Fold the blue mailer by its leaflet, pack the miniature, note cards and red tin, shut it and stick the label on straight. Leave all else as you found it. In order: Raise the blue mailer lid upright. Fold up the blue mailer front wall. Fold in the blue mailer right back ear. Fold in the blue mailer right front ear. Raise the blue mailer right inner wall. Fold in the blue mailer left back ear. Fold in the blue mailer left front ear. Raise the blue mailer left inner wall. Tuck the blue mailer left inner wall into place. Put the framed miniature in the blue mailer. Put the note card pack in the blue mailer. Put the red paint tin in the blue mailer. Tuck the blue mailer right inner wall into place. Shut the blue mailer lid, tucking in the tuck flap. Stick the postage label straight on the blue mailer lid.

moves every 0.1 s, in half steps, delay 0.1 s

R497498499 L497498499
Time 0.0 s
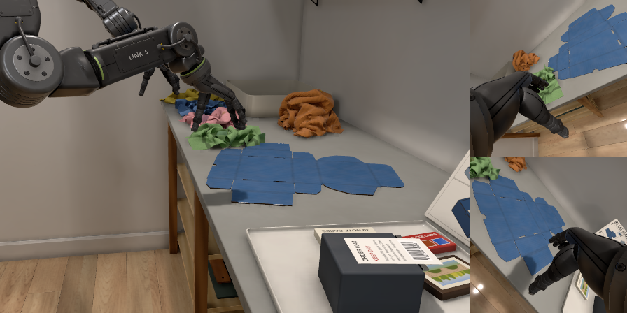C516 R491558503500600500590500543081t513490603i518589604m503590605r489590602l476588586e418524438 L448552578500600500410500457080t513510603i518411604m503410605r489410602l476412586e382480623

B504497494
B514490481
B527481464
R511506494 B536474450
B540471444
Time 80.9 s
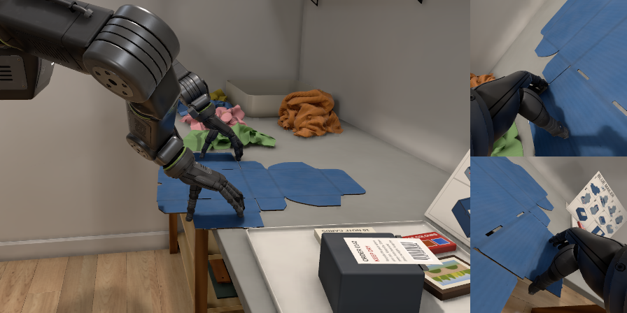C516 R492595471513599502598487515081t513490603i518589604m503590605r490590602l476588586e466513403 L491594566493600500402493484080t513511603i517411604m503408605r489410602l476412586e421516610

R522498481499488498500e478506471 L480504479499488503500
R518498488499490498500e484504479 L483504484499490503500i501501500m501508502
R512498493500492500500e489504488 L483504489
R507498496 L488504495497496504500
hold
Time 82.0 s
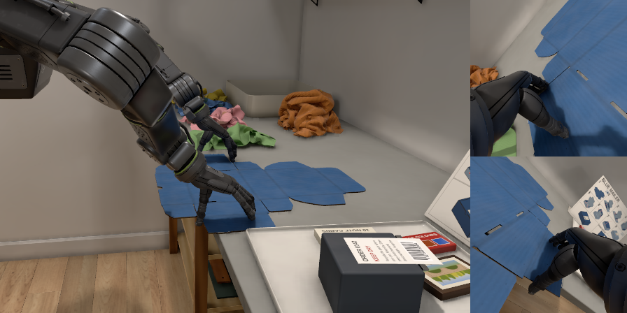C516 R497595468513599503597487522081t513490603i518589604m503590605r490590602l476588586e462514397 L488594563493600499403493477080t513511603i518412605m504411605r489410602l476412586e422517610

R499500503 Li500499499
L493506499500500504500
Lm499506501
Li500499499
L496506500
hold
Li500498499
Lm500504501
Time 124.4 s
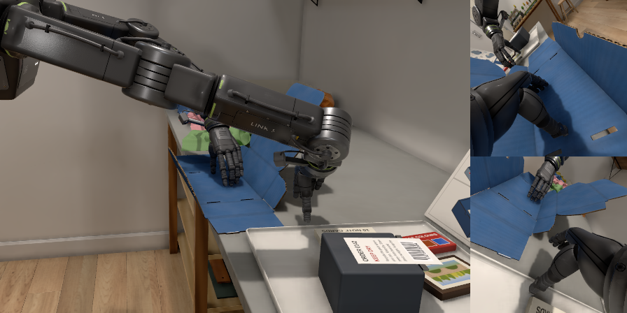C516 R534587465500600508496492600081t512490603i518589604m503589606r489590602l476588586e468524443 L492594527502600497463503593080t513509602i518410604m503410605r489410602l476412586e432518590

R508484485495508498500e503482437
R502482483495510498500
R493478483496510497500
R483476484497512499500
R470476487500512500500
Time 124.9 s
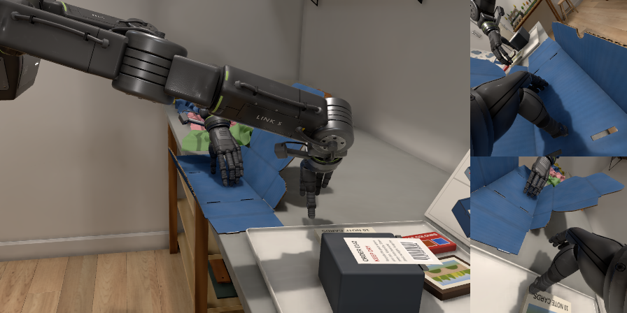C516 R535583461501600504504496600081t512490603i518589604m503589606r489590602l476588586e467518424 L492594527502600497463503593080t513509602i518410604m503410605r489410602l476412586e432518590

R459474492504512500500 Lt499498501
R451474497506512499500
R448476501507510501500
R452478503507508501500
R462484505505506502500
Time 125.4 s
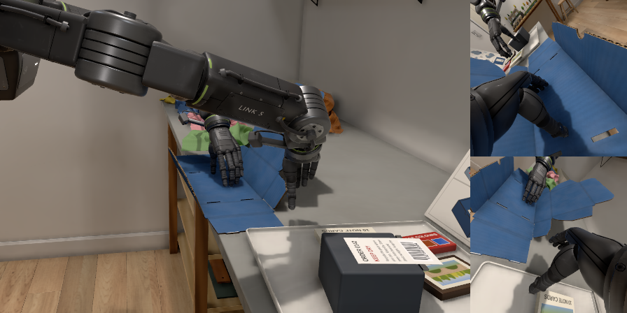C516 R526578460502600507513493599081t512490603i518589604m503589606r489590602l476588586e461512405 L492594526502600497463503593080t513510603i518410604m503410605r489410602l476412586e432518590

R475488504
hold
Lt500497500
R498500501501500502500
hold
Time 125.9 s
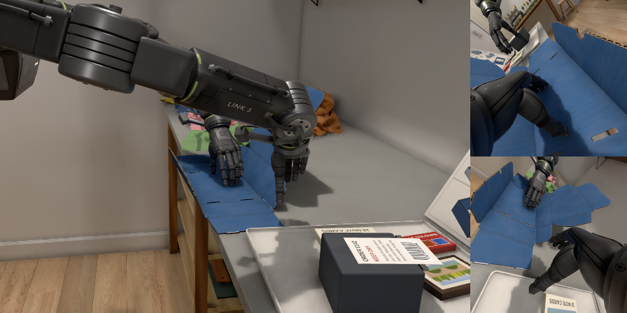C516 R523577461502600508514492599081t512490603i518589604m503589606r489590602l476588586e459512402 L492594527502600497463503593080t513509603i518410604m503410605r489410602l476412586e432518590

hold
hold
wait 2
R493498499 L495502498 B501498502
R487498498 L490502499497502499500 B503496504
R481500494500502500500 L487502498497504499500 B506493507
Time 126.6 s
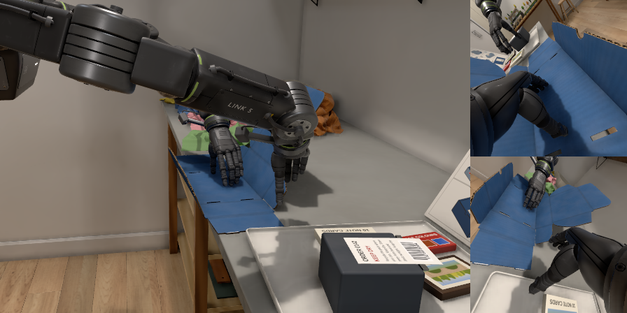C516 R523576461501600508514491599081t512490603i518589604m503589606r489590602l476588586e460512401 L492594527502600497463503593080t513508602i518410604m503410605r489410602l476412586e432518590

R476500493500504500500 L483504498 B507491509
R471500493500506500500 L482504496497504499500 B508490510
R468498492500506500500 L478504496500506500500 B508490511
R469498494 L478502496t499497501 B508490511
R472498495500504500500 L480502497497506499500 B507491509
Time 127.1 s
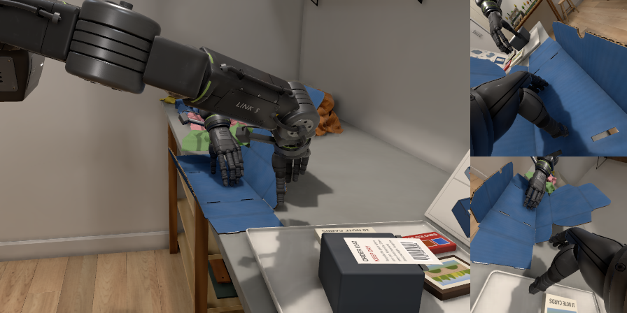C516 R523577461501600508514492599081t512490603i518589604m503589606r489590602l476588586e464510395 L492594527502600498463503593080t513509602i518410604m503410605r489410602l476412586e432518590

R477498494e490490485 L484502500 B506493507
R481498499 L487502500 B504495505
R488498499500502500500
hold
hold
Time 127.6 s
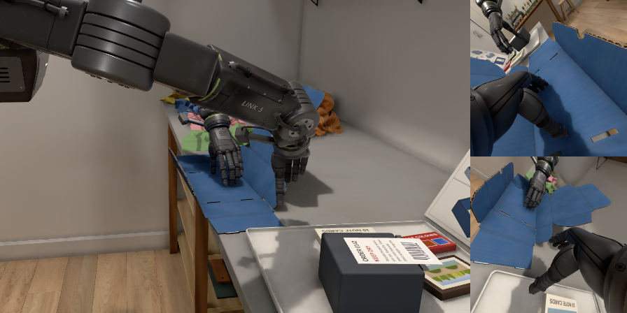C516 R523577461502600508514491599081t512490603i518589604m503589606r489590602l476588586e466509391 L492594527502600497463504593080t512509603i518410604m503410605r489410602l476412586e432518590

hold
hold
L498500501500500500500
hold
hold
hold
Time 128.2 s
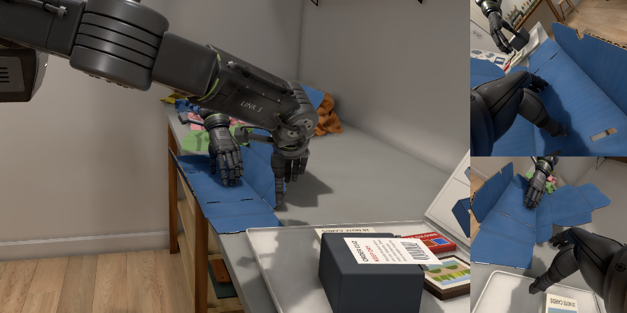C516 R523577461501600508514491599081t512490603i518589604m503589606r489590602l476588586e466509392 L492594527502600497463503593080t512508603i518410604m503410605r489410602l476412586e432518590

hold
Lt501498500
hold
hold
hold
hold
hold
hold
hold
hold
Lt502499500
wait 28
R504510512480504504500
R512520523461506507500
R520526533446508509500
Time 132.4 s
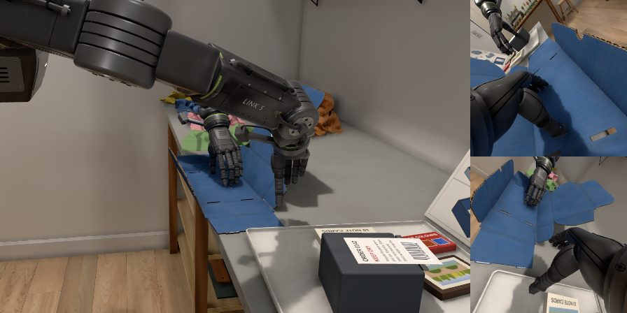C516 R523579462499600498516502599081t512490603i518589604m503589606r489590602l476588586e469507396 L492594527502600497463503593080t513507603i518410604m503410605r489410602l476412586e432518590

R522528532446508509500
R513530520462508505500
R505534509480504501500
R498540501e510514527
R495540498
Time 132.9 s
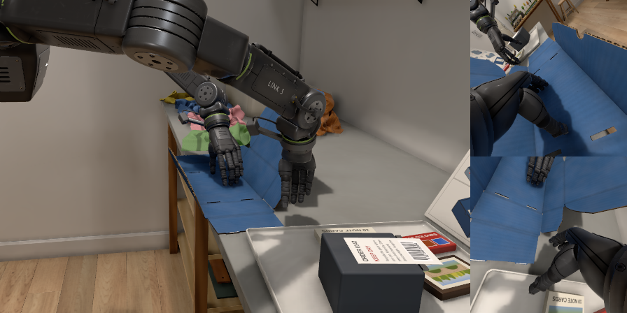C516 R526586465494596473519527594081t512490603i518589604m503589606r489590602l476588586e477506410 L492594527502600497463503593080t514507603i518410604m503410605r489410602l476412586e432518590

R495534498499500498500 Lt500500501
R491528500
R486516499 Lt499499500
R479506495
R473506492
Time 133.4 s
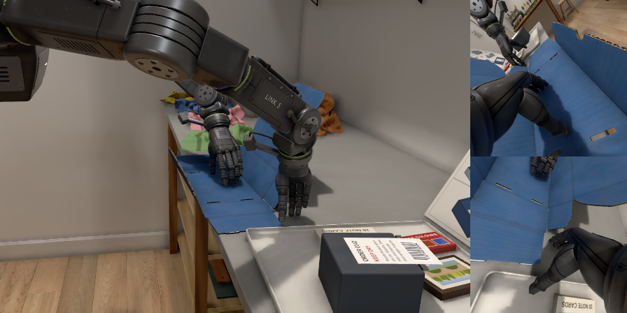C516 R524591465495596474520527594081t512490603i518589604m502590605r489590602l476588586e476507410 L492594527502600497463503593080t514507603i518410604m503410605r489410602l476412586e432518590

R473506492
R473504492m502500500
R475502491m503499501
R486488494
R499474498501498502500
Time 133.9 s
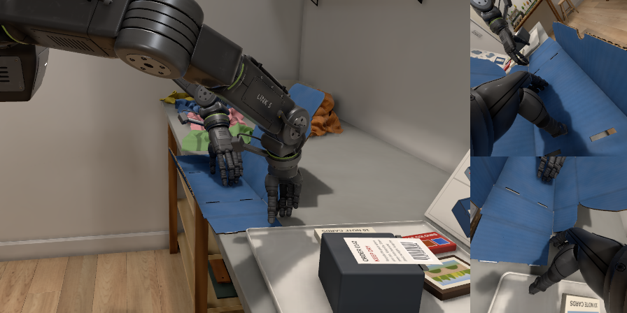C516 R520591463495596474520527594081t512490603i517590604m504590605r489590602l476588586e475506406 L492594527502600497463503593080t514507603i518410604m503410605r489410602l476412586e432518590

R525468505518488499500
R544474506538478498500m499500500
R555484505550472496500
R554488503549472494500 Lt499500500
R539492501538480495500
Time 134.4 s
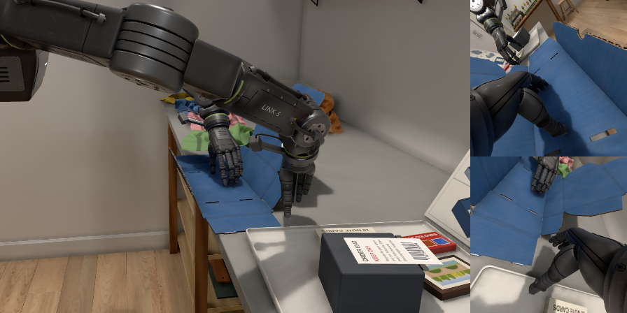C516 R529586465499600498505502600081t512490603i518589604m504590606r489590602l476588586e473514405 L492594527502600497463503593080t514507603i518410604m503410605r489410602l476412586e432518590

R522494502523488497500
R508498502
R501498502504498498500
hold
hold
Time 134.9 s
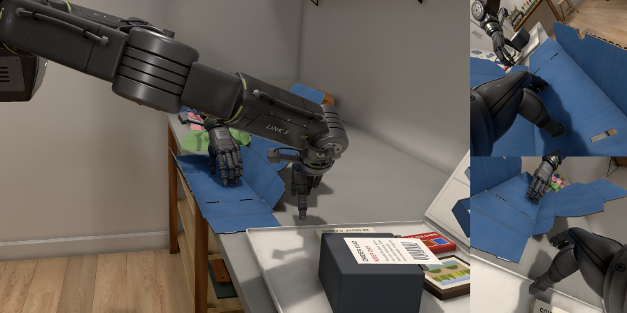C516 R532586465500600509499491600081t512490603i518589604m503590606r489590602l476588586e473518407 L492594527502600497463503593080t513507603i518410604m503410605r489410602l476412586e432518590

Lt498499500
hold
hold
R496498500
R494498501
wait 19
R504506507500494500500 L498504501
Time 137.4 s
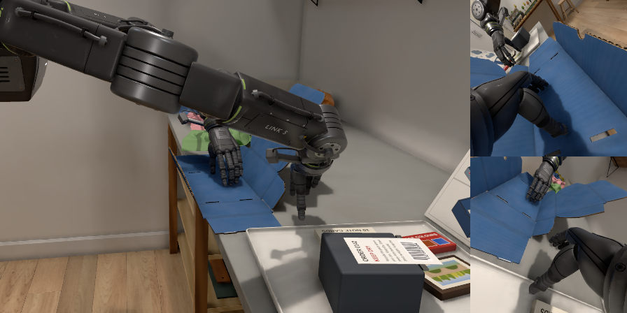C516 R532586466500600509500491600081t512490603i518589604m503590606r489590602l476588586e473518406 L492594527502600497463503593080t513507603i518410604m503410605r489410602l476412586e432518590

R509514516500488500500 L498510501
R499522541 L498514501
R484528559e512512539 L498518501
R460532551499498498500
R442530527 L496518502
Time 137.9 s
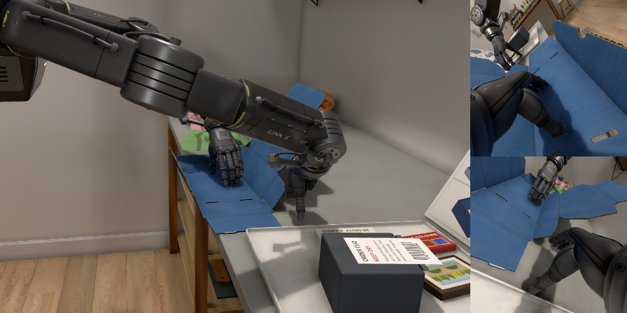C516 R530591474499600509494491599081t512490603i517589604m503590606r489590602l476588586e475521413 L492595527502600498463502593080t514508602i518410604m503410605r489410602l476412586e432518589

R431510499 Lt497498500
R427488487 Lm500500501
R425474492
R426472510i501500500e484466454
R432476534 Lt496498500
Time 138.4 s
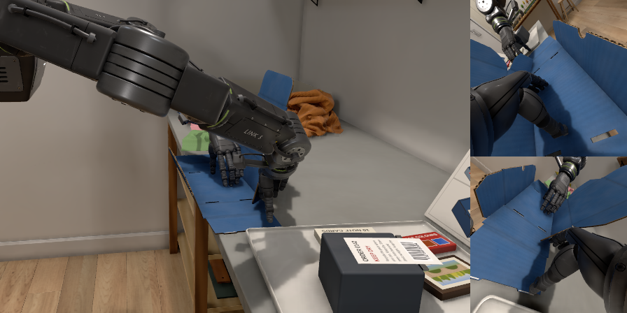C516 R514589473501600508494492599081t512490603i517589604m503590606r489590602l476588586e470516400 L492595527502600498463503593080t514508602i518410604m503410605r489410602l476412586e432518589

R440482553501504502500
R450490563499526503500
R458494566499544503500
R473496555501538502500e524442532
R487498543503520501500m500501499e520462533
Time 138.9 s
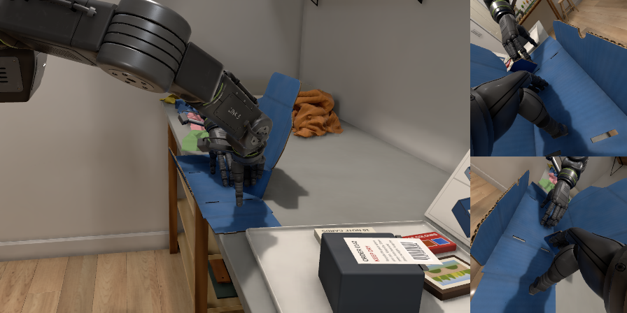C516 R503587486501600508513492599081t512490603i518589604m503589606r489590602l476588586e473507403 L492595527502600498462503593080t514508602i518410604m503410605r489410602l476412586e432518589

R499502532 Lm500500501
R504502528 Lt496498500
R503502519
Lt495498500
hold
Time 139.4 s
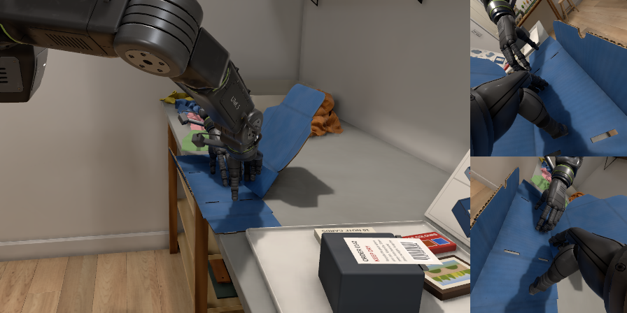C516 R503587491501600509516491598081t512490603i518589604m503590605r489589602l476588586e476506407 L492595527502600498462503593080t514508602i518410604m504410605r489410602l476412586e432518590

Rr501502499
hold
Rr501503499
hold
R501502502
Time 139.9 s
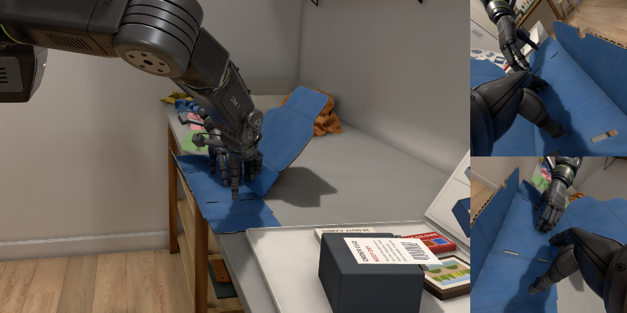C516 R503587491501600509516491598081t512490603i518589604m503590605r490590602l476588586e476506407 L492595527502600498462503593080t514508602i518410604m503410605r489410602l476412586e432518590

R502502504r500502500
R502502504 Lt495498500
hold
Rr499501500 Lt494498500
hold
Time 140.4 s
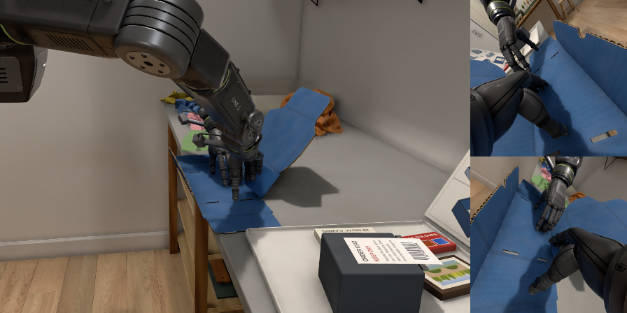C516 R504588491501600509516491598081t512490603i518589604m503590605r490591602l476588586e476506408 L492595527502600498462503593080t514508602i518410604m503410605r489410602l476412586e432518590

Lm499500501
hold
hold
R507500476500482500500
R515498449500464500500
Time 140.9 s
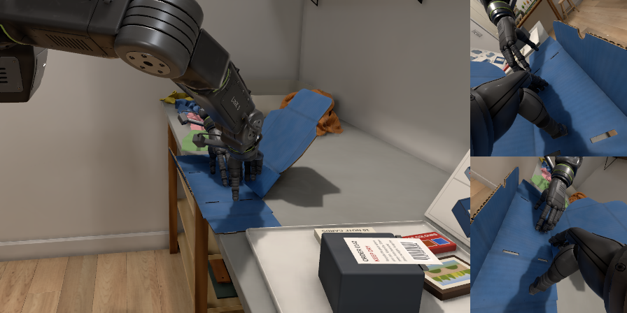C516 R504587490501600508513491599081t512490603i518589604m503590605r489591602l476588586e475507407 L492594527502600497462503593080t513508602i518410604m503410606r489410602l476412586e432518590

R526500422500462500500r500500499
R533498414500474500500
R524476421500506500500r500499500e469488446 Lm500499500
R506450431500534500500e465450435
R478436442500548500500e456432426 Lm500499500
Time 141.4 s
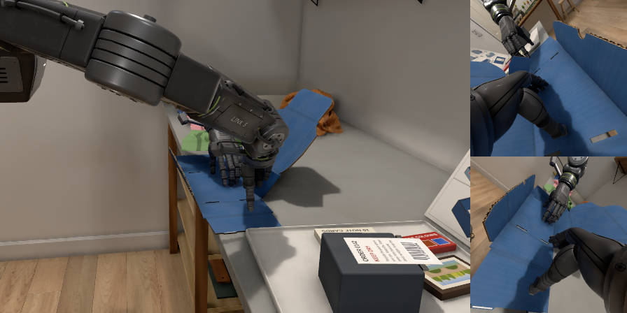C516 R509584473501600509505491600081t512490603i518589604m503590605r489590602l476588586e468511394 L492594527502600497462503593080t513508602i518410604m503410605r489410602l476412586e432518590

R452442449500546500500e443442424
R417462456501532502500e436458428 Le498512496
R390480464501520502500
R369494468499512503500
R366498470499508503500
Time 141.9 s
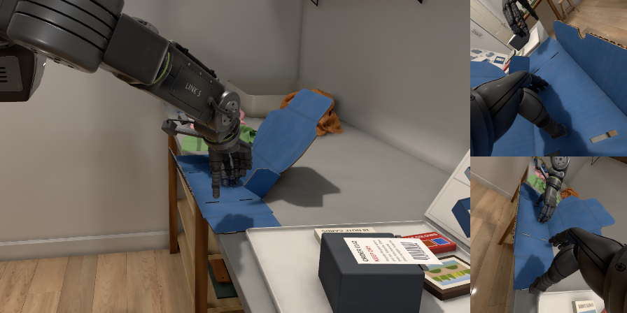C516 R490575462503600508529491595081t512490603i518589604m503590605r489590602l476588586e453502377 L492595527502600498462503593080t513508602i518410604m503410605r489410602l476412586e432518589

R368506471499506503500
R379520474499506503500
R406558485498504501500
R440592498 Lm501499500
R485586519
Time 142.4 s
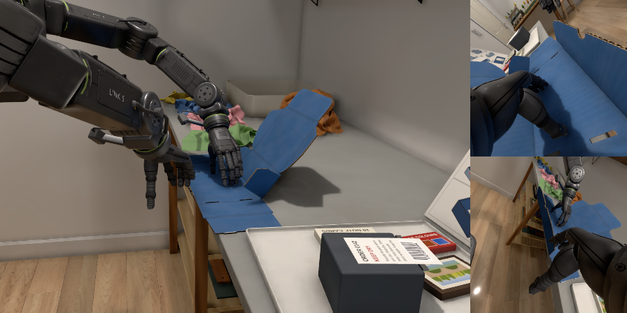C516 R466584457504600508533491594081t512490603i518589604m503590605r489590602l476588586e440507369 L492595527502600498462503593080t512508602i518410604m503410605r489410602l476412586e432518589

R524556532
R552526538
R562512535500500500500
R566502530
R567496527500498500500
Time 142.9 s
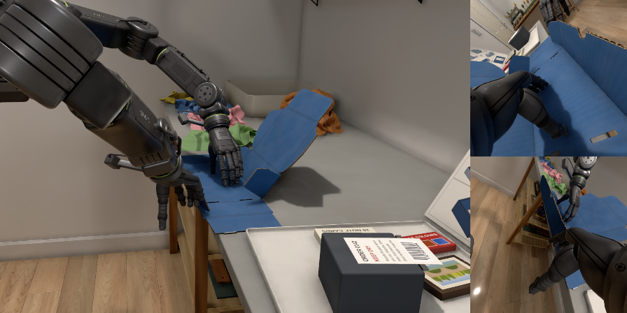C516 R476592464503600508533491594081t512490603i518589604m503590605r489590602l477587586e453510378 L492595527502600498462503592080t513508602i518410604m503410605r489410602l476412586e432518589

R564494534500490500500e551484543
R556494540500482500500e556480554 Lm501499501
R543496538500474500500m500500501e556470558
R534496529499470498500e547466554 Le496518497
R529496521499468498500
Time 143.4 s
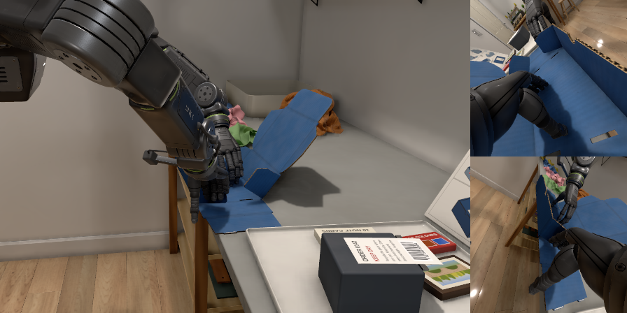C516 R487591471501600508519492598081t512490603i518589604m504589606r489590602l477588586e465504389 L492595527502600498462503592080t513508602i518410604m504410605r489410602l476412586e432518589

R529498521499460498500
R528498523500450500500m500502499
R519496535503450501500
R509494545503462501500
R497494545502478499500
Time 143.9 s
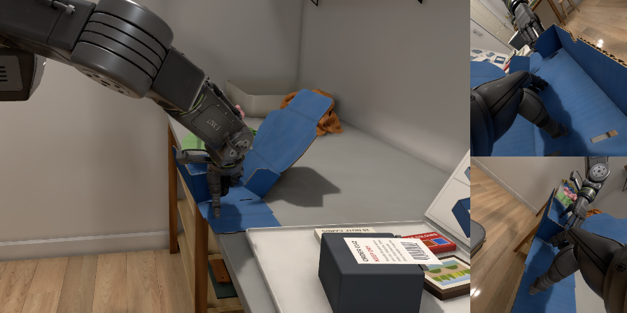C516 R492590477499600508486491599081t512490603i518588604m504589605r489590602l477588586e468512395 L492594527502600498462503592080t513508602i518410604m504410605r489410602l476412586e432518589

R489498535
R487500527i499502499
R486500524m500499500 Lt494498500
R489500517i500503499
Lm500499500
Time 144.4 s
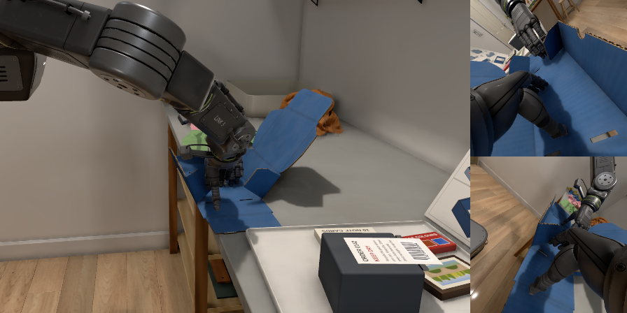C516 R490590484499600509482491598081t512490603i517586605m504590605r489590602l477588586e471512399 L492594527502600498462503592080t513508602i518410604m504410605r489410602l476412586e432518589

Ri501505498
R499500503i501504499
hold
Lt493498500
hold
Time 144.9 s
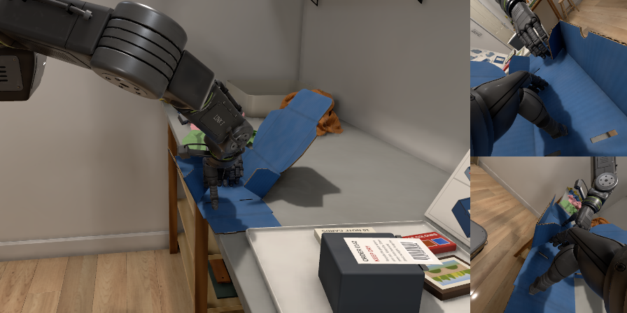C516 R489590484499600509482491598081t512490603i518590604m504590605r489590602l477588586e471512399 L492595527502600498462503593080t513508602i518410604m503410605r489410602l476412586e432518589

R500500500
R511502483e496500493
R523502463e490500481
R518500449503516501500
R501494452504536500500i500499500
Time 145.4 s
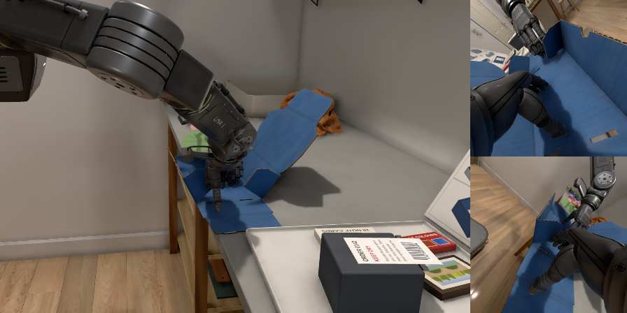C516 R492590479499600509484491598081t512490603i518591603m504590605r489590602l477588586e469511396 L492595527502600498462503593080t513508602i518410604m503410605r489410602l476412586e432518590

R486488457504552500500
R479486461506558499500i500499501e468452454
R476486468506554499500e465468455
R475488475507546501500e456500451
R478488480507540501500
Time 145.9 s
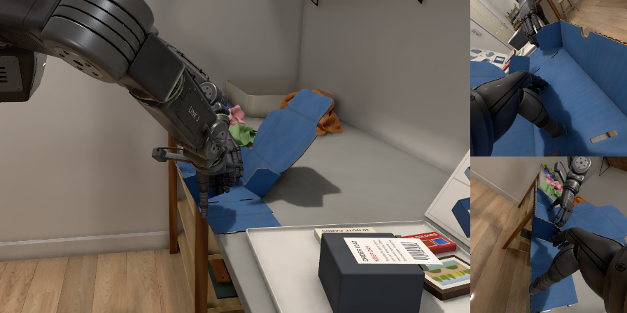C516 R488587470504599513524486596081t512490603i518590604m504589605r489590602l477588586e460505385 L492595527502600498462503593080t513508602i518410604m503410605r489410602l476412586e432518589

R483490477511542499500
R486490474517546493500
R491490475525542487500
R499492482530534479500
R503494489535524477500 Lm501499501
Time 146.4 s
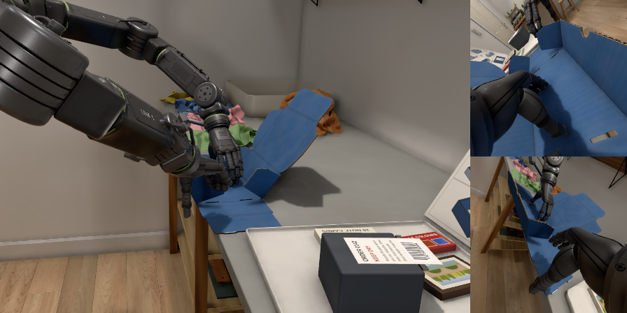C516 R486585465516596524551471581081t512490603i518590604m504589605r489590602l477588586e444516373 L492595527502600498462503592080t513508602i518410604m503410605r489410602l476412586e432518589

R503498494538518473500
R503500494538516473500
R507518496538518473500e436576498
R519558501537522471500e435614523
R527584508535522472500e447628545
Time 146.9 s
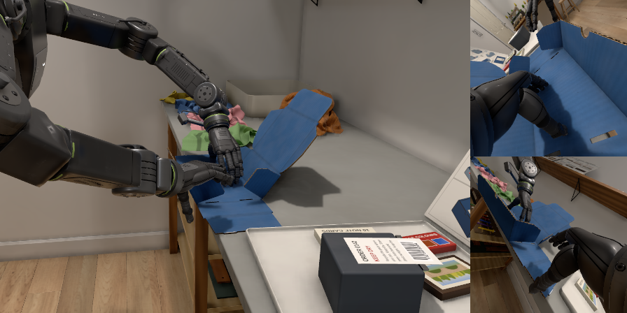C516 R488587464540580546552440561081t512490603i518590604m504589605r489590602l477588586e430531371 L492594527502600498462503592080t513508602i518410604m503410606r489410602l476412586e432518589

R529570512524516480500 Lt494498500
R531536515
R534510516503502496500
R533498514
R522486506 Lm501499500
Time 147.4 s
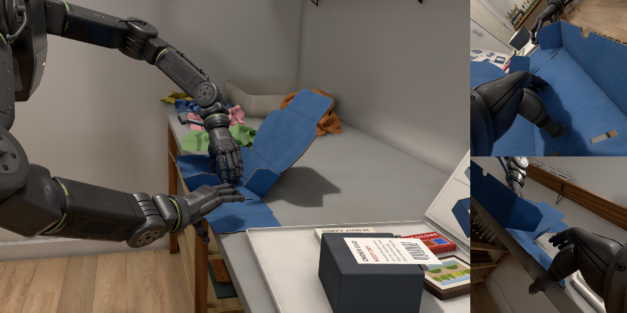C516 R495595467549571551549429551081t512490603i518590604m504589605r489590602l477588586e428544378 L492594527502600498462503592080t513508602i518410604m503410606r489410602l476412586e432518589

R513474502
R505468497e493492490
R505464497e490490490
R507464501498500501500
R508458507
